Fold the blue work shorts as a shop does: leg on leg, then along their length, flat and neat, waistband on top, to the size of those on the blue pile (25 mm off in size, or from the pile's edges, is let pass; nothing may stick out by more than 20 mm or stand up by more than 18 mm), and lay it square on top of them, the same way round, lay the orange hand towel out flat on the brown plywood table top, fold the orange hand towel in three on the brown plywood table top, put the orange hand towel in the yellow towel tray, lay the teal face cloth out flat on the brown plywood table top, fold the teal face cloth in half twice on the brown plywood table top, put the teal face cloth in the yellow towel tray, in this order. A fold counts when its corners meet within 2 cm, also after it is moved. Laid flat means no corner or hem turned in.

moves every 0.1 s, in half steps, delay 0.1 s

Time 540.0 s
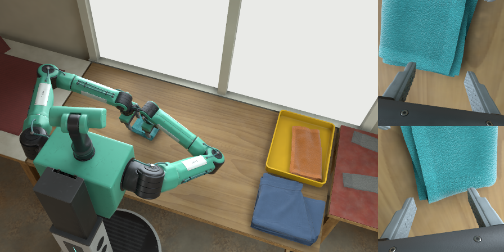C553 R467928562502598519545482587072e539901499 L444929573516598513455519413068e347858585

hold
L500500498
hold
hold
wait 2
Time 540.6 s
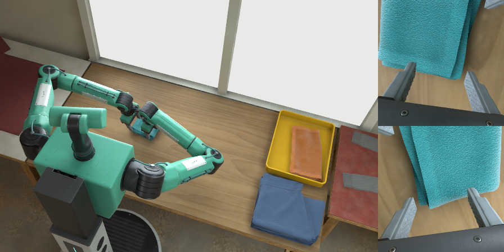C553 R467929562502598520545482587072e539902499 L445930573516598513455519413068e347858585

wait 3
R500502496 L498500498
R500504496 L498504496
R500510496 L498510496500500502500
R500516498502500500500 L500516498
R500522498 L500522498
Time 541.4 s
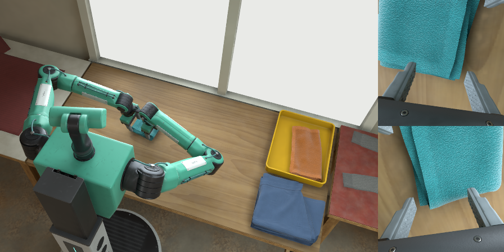C553 R467931562502598520545482587072e539903498 L445932573515598513455519413068e348860585

R498524498 L500524498
R498524496 L498522498500500500500
R498518496 L498518498
R498512498 L500512498
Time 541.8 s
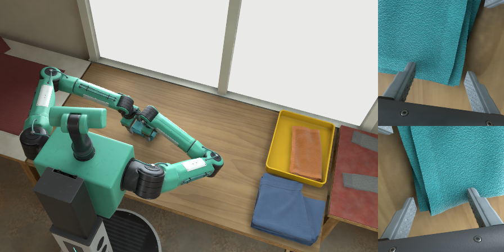C553 R467937562502598520545481587072e539905496 L445937573515598513455518413068e348863584

R500506500 L500506500
R500502498
hold
hold
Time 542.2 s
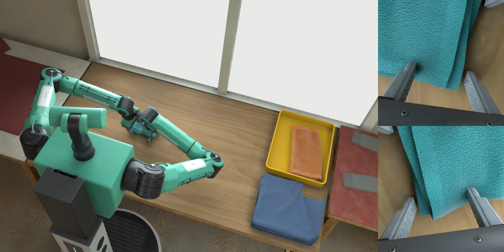C553 R467938562502598520545481587072e539905496 L445938573515598513455518413068e348863584

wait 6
R498500500 L500500500
R498502500 L500502500
L500504498
R500500498 L500504498
R500502498 L500504498
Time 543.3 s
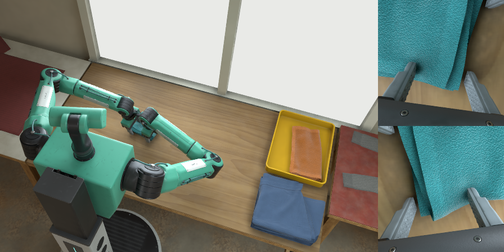C553 R467938562502598520545481587072e538905496 L445939573515598513455518413068e348864584

hold
hold
R500502502500498500492 L502504500500500500496
R502502504502498498500 L502504502502500498500
R504502508504500498491 L504502504504500498489
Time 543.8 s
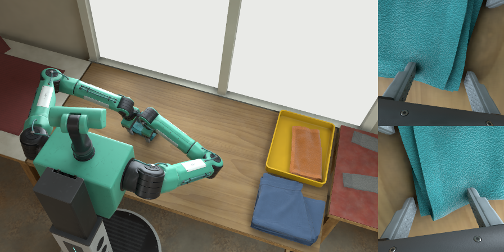C553 R467938562502598520545481587064e538905496 L445939573515598513455518413069e348864584

R504500508504502498500 L504502506504500498500
R504500506504500498493 L506502508504500496483
R504500506506500498500 L504502506506500496500
R504500506508500496494 L502500506508500496493
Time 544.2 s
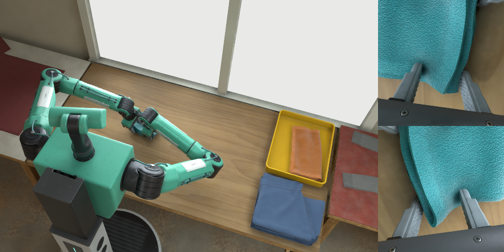C553 R467938564503597523544478587051e539905496 L446939574517597515455521413052e348864584

R504500506506500496500 L502502506506500496500
R504500506506500496494 L502500506506500496494
R502500506508500496500 L504500506508500496500
R502500504510500496495 L504500504510500496495
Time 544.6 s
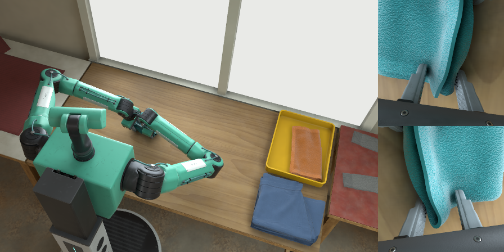C553 R468938565506596528544472586040e539905496 L446939576519596520456527415040e348864584

R502502506510500496500 L504502504510500496500
R504500506510500496494 L502500504510500494495
R504500506510500494500 L504502506510500494500
R502500504512500494496 L502500506510500494496
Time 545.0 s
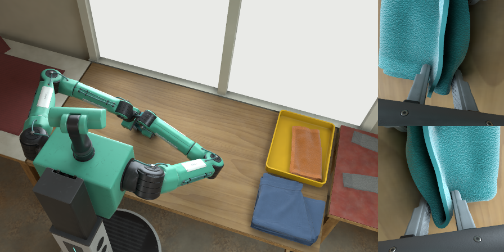C553 R469938566509593535543465583030e539905495 L447939577523594527457535417030e348865584

R502500504512500494500 L502502506512500494500
R502500504512500494495 L502500504512500494495
R504500506510500496500 L504502504510500494500
R502498504508500496495 L504500504508500496495
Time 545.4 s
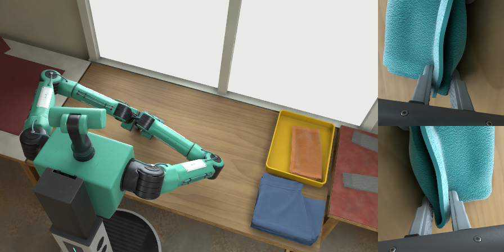C553 R469938567513590542541456580022e540905494 L447939578526590534458543420023e347866584

R502500504506500496500 L502500504506500496500
R502500502504500498495 L502498504504500498495
R502498502 L502498504
R502498502500500500492 L502498504502500500492
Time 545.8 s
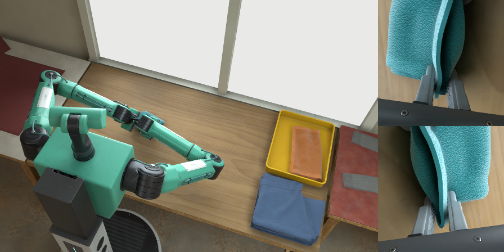C553 R470938568515588546540453578017e540905494 L448939579528588537459546421016e347866584

R502500502500500500492 L502500502500500500492
R502502500500500500493 L500500500500500500493
R502502498500500500493 L500500500500500500493
R500502498500500500493 L500502500500500500494
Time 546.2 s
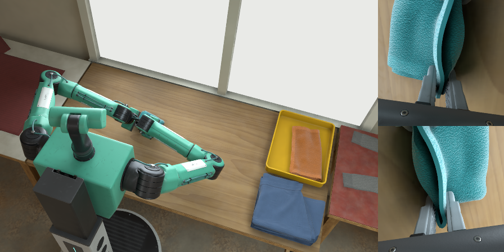C553 R470938569514588546540452578013e540905494 L448938579528588538459547421013e347866584

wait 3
L500502500
hold
R502502500
L498502500
hold
hold
L500502500
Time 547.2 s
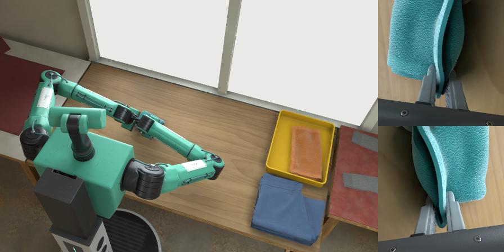C553 R470938569514588546540452578013e540905494 L448939579529588538459547421013e347867584

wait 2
R500500498498500500500 L500498500
R502494500496502500500 L500494502498500502500
R502484502494502500500 L500484502496500504500
R502474504492502502500 L500474504494500504500
R502464506488500506500 L502462506490502506500
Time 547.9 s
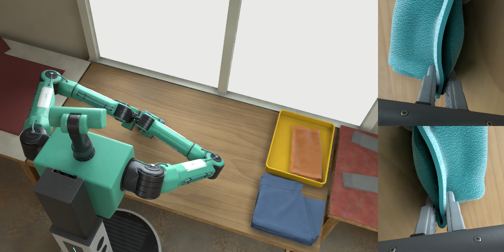C553 R470936569514589543541455579013e539904496 L449937580527589536459544420013e347864584

R504456508484500508500 L504456508486502508500
R506454512482500509500 L508454512484500508500
R508454516482502509500 L508456516482500511500
R506454514480500511500 L506454516480500511500
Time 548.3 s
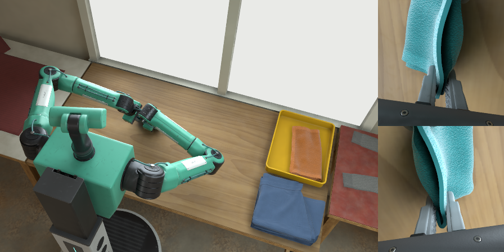C553 R472927572509594533543467584013e539900501 L450928582522594526456534417012e349858585

R506454512482500511500 L506454512480500511500
R506452510486500508500 L506452508484498508500
R506450508488498506500 L506452504488498506500
R506450506490498504500 L504450504490498504500e510472502
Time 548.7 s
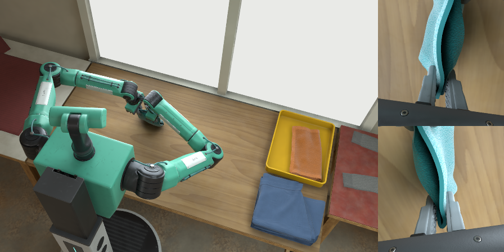C553 R473917574503598521545480587013e538895506 L451918585516598514455520413012e351853585

R504450506490498504500 L502450504490496504500
R504450506490498504500e503460522 L502450502490496506500
R504450504490496506500e513444520 L502452502490498506500
R502458502492498504500e516442516 L502456500492498504500
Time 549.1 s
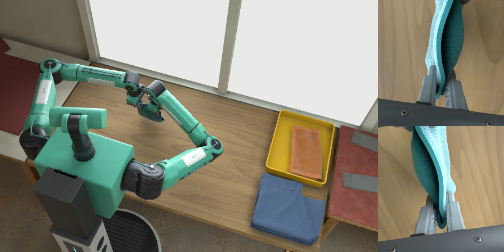C553 R474907576499599514544488589012e539886510 L452908586512599507456512411012e353847585

R502466500494498504500e514450512 L500466498494498504500
R502474498494498502500e510460508 L500476498496498502500
R500484498e508472504 L500486498496498502500
Re504486502
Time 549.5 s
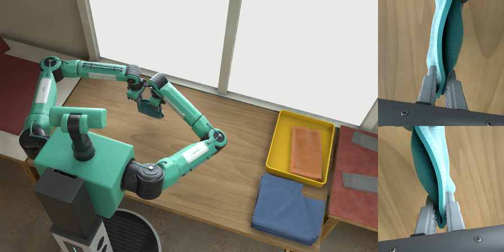C553 R475901576497600509542493590012e541877512 L453902586510599504457508410012e354844585

L498496498
R500498498 L498498498
hold
hold
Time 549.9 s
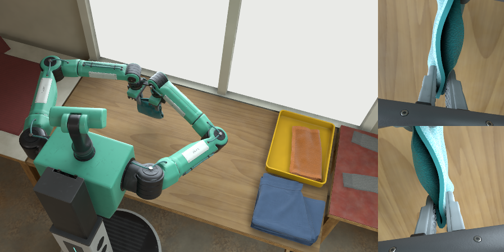C553 R475900576497600509542493590012e542877512 L453901586510600503457507410012e355844585

hold
hold
hold
hold
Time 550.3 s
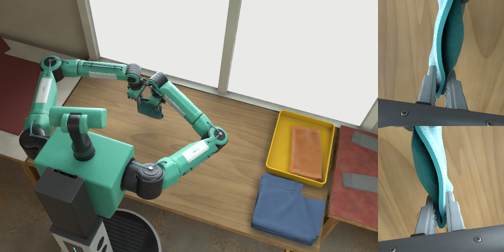C553 R475900576497600509542493590012e542877512 L453901586510600503457507410012e355844585

hold
hold
hold
hold
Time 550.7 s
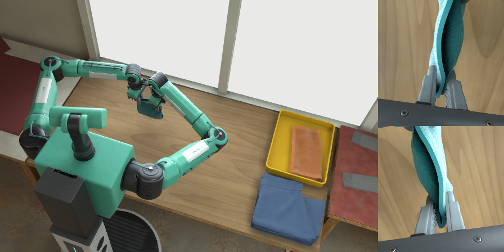C553 R475900576497600509542493590012e541877512 L453901586510600503457507410012e355844585

hold
hold
hold
hold
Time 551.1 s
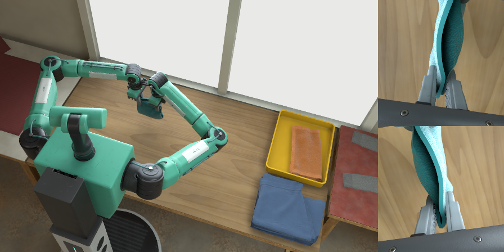C553 R475900576497600509542493590012e541877512 L453901586510600503457507410012e355844585

hold
hold
hold
hold
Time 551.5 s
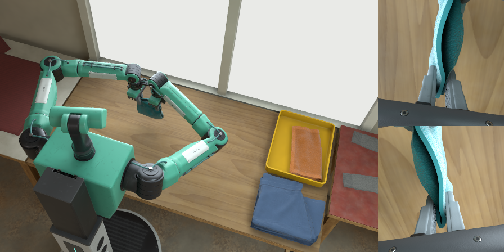C553 R475900576497600509542493590012e541877512 L453901586510600503457507410012e355844585

hold
hold
hold
hold
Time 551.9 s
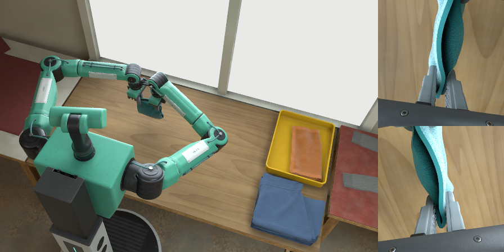C553 R475900576497600509542493590012e541877512 L453901586510600503457507410012e355844585

B500498500
B500493499
B501485498
R504498496500500502500 B502476497
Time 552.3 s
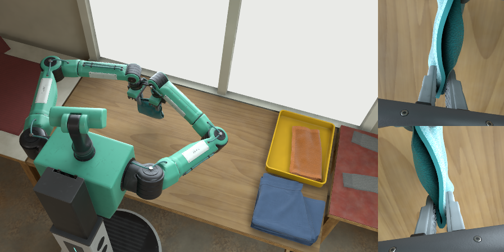C553 R476900576497600509542493590012e544877511 L454901586510599503457507410012e358844585

B502468495
B502461494
B502454493
B502448493
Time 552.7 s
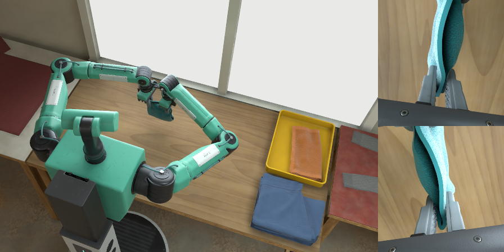C553 R493900571497600509544493590012e561877504 L471901581510599503456507411012e376844581

B503442492
B503438491
B503434490
B503431490
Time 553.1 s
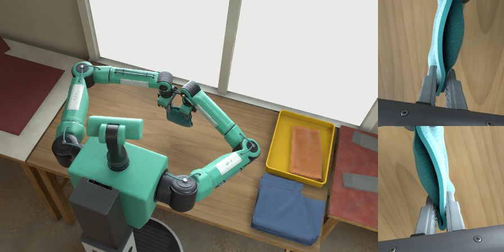C553 R519900561497600509546493589012e587877492 L498901572510599502454507412012e404844574

B504428490
B504428489
L500498498500502500500 B503428489
B503429490
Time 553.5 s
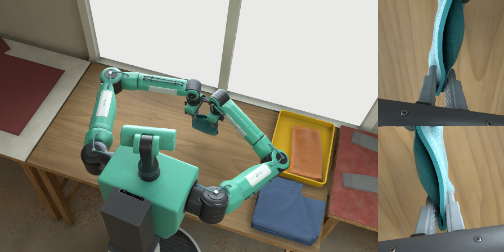C553 R553900549497600509549493587012e618877477 L531901560510600502451507413012e437844565

B503430490
B503433490
B503437491
B503442492
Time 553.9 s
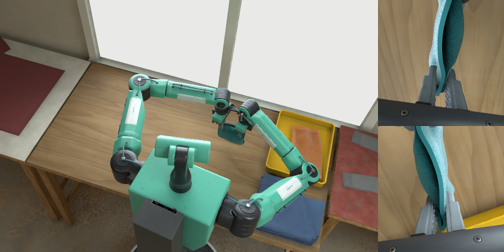C553 R583900535497600509551493586012e646877463 L562901547510599502448507415012e468844556

B503447492
B503454493
R494498500500502498500 B502460494
R496498500 B501467495
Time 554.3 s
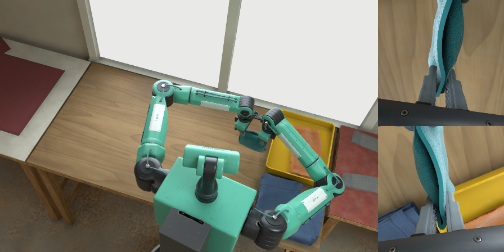C553 R606900525497600509553493585012e666877452 L585901538510600502446507416012e490844549

B501475496
B501483498
B501491499
hold
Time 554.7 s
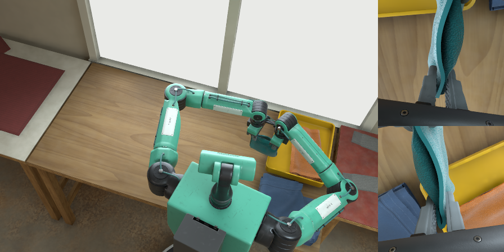C553 R616900520498600509554493584012e674877448 L596901533510600502446507416012e498844546

hold
hold
hold
hold
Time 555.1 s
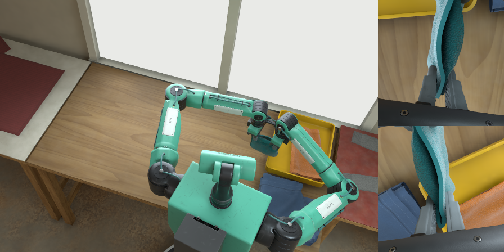C553 R616900521498600509554493584012e674877448 L595901534510599501446507416012e498844546

hold
hold
hold
hold
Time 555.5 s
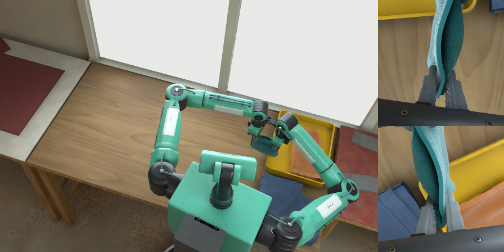C553 R616900521498600509554493584012e674877448 L596901533510599502446507416012e498844546

hold
hold
hold
R504498500500500500500e504492498 L504498498500500500500
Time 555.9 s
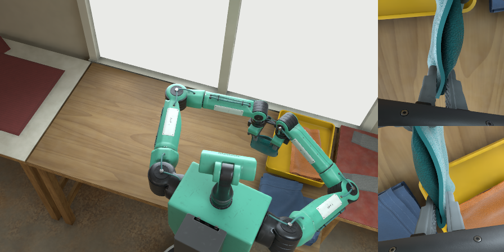C553 R616900521498600509554493584012e674877448 L596901533510599502446507416012e498844546

R512498502e510480496 L512498500
R526496503500498500500e518474487 L522498501500498500500
R536496505502496500500e518480483 L534496503500496500500
R550496509502494500500 L548496503502494500500
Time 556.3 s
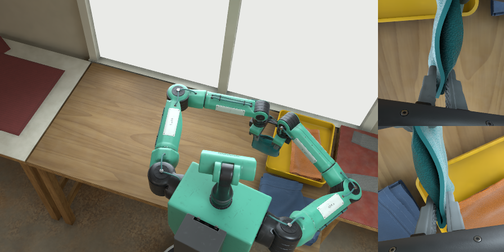C553 R620900522498600509553493585012e677872446 L599901534510599501447507415012e503844545

R560498512502492500500 L558498506502492500500
R566496516502490500500 L562498508502490498500
R566496516502490500500 L560496508502490498500
R565496518502490500500 L560496508502490498500
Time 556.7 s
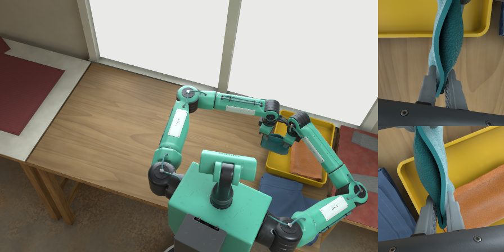C553 R633900525497599510547492588012e680871441 L612901536510599503452508412012e515845542

R563496518502490500500 L560496510500490498500
R563496518502492500500 L558498512500490498500
R563498520502492500500 L558498512502490500500
R561498520502490498500 L558498512502490500500e565498468
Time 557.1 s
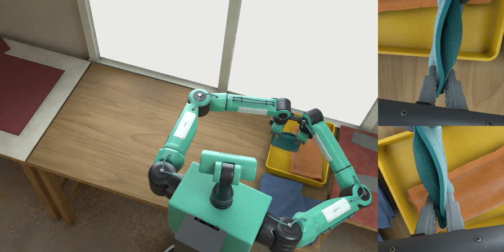C553 R647900529496599511542492591012e682869439 L625901539510599504458508409012e528845537

R563498522502490498500 L558498514502490498500e565496466
R565500526504490498500 L563498518504488496500
R569500532504488498500 L567500522506488498500
R571502534506488498500 L569504524506488498500
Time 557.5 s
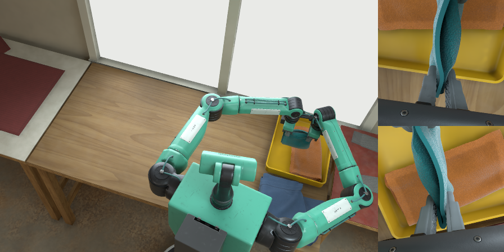C553 R661900535496599512535490593012e682868440 L638901542510599506465509407012e542845529

R571508536506490498500 L569508526506488498500
R565512532506490496500 L561510522506488496500
R553514525508490496500 L548514517508490496500
R534520515512492496500 L530522511512492496500
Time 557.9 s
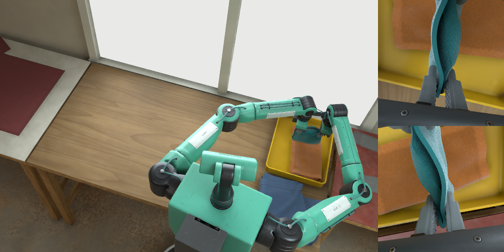C553 R676903543496599515527487595012e681867442 L653903548511599510473513405012e558848516

R518528505514494496500 L516528506516492496500
R506536500516496496500 L506536502516496494500
R500538498514498496500 L500540498514498496500
R498532498510500496500 L496532498510500498500
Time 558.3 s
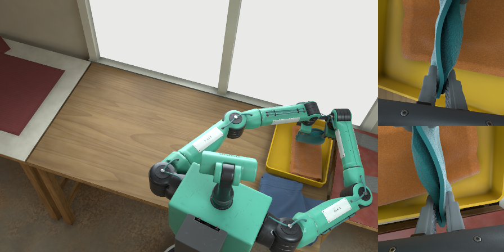C553 R680909544497597525523477594011e683872437 L657910549513597520476523406012e559852515

R498520498508500498500 L496520498508500498500e504506498
R496508498
L496500498
hold
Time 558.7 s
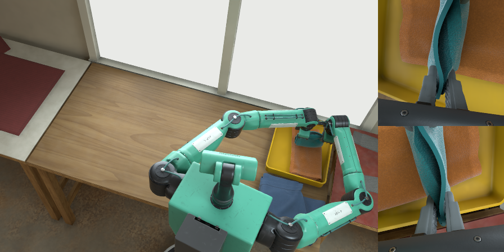C553 R680914544498596528523473593012e683873435 L657914549514596525477527407012e558852516

R498498500
R498498500502498498500
L496496498502498498500
R498498496 L496498496
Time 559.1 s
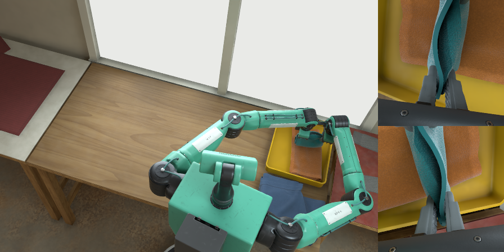C553 R680914544499596529522472593012e683873435 L657915549514596524477527407012e558852516

R496500496504500500500 L496502496504498498500
R496506492506500498500 L494508492506500498500
R496512486510500496500 L492512488510500498500
R496516484512500496500 L492516484512498498500
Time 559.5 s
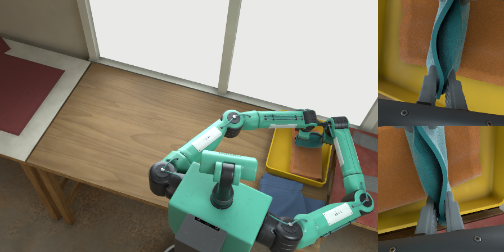C553 R680915543500595531522470593011e684875432 L657916548515595527478530407012e556852518

R493516482512498498500 L491516482514498498500
R493518482512498498500 L491516482512500496500
R493516482512500496500 L491516482512500496500
R493516482512500496500 L491516482512498498500
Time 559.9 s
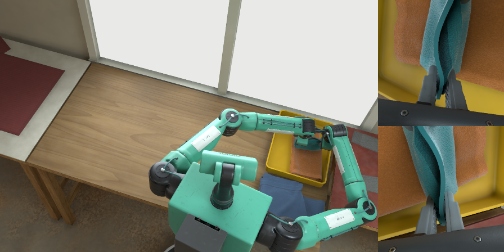C553 R679919539501592539521462590011e687878424 L656920544517592535479538410012e554853520

R493516480510500498500 L491516480510500498500
R493516480508500498500 L491516478508500498500
R493516480508500498500 L491516480508500498500
R493516480508500498500 L493516480508500498500
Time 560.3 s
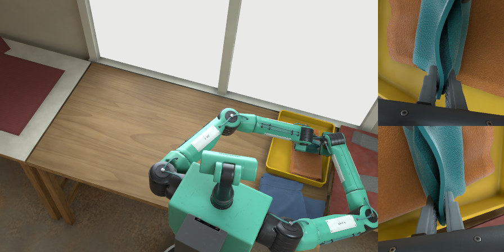C553 R678923536503589545520456587011e688881417 L655924540518589542480545413012e554853520

R493514480508500498500 L493516480508500498500
R493514480508500498500 L491516478506500498500
R491516480 L491514480506500498500e508500494
R493516480504500498500 L491516480e506500494
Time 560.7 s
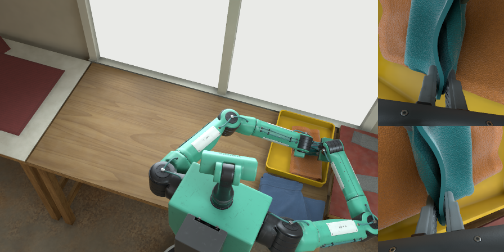C553 R677927531504587549520451585011e689883411 L654928536519587545480549415012e554854520

R493516480 L491516480504500500500e506510494
R493516480 L491514482e502512496
R496508488502500500500 L496508488
R496504494 L496504494
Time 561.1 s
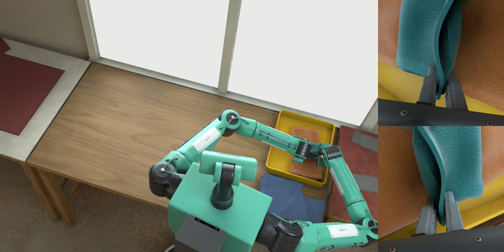C553 R676931528504586550520450584011e690884407 L653931532519586547480551416012e554855519

L496502498
hold
hold
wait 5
R496498496490500502510 L496498496488500502510
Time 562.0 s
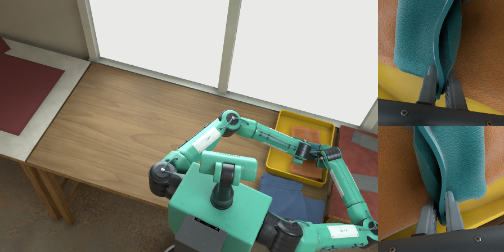C553 R676931527504586550520450584011e690884407 L653932532519586547480550416012e554855519

R496500494478500505514 L496500494478500505514
R494498494470500507500 L496500494470500507500
R494498490466500509510 L496498490466500509510
R494496488466500509500 L496496486466500509500
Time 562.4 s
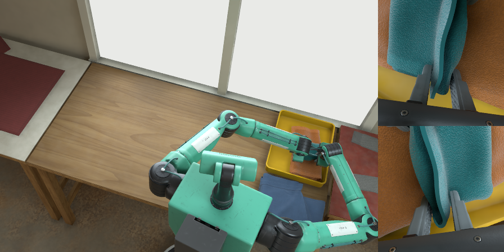C553 R676932526501594535521465591034e689882415 L652932531516594532479534409035e553858520

R496494486466500509512 L496496484466500507512
R496492486468500507500 L494496484468500507500
R494492486472500507514 L494494486472500507514
R492494484478500505500 L494494484478500505500
